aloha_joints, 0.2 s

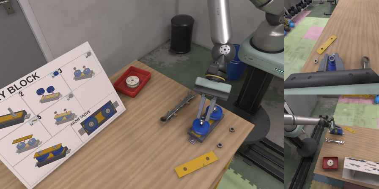R joints 50 51 63 115 -139 21 -84, 669 36 92, 76 25 -60, 31 -95 0, 18. Torso joints 468. Camera 1095 220 662, -46 -52 -72, -70 71 -6
[0.867, 0.890, 1.093, 2.009, -2.424, 0.373, -1.458, 0.16, 0.468]

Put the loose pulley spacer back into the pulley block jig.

[0.867, 0.900, 1.093, 2.010, -2.432, 0.379, -1.457, 0.12, 0.468]
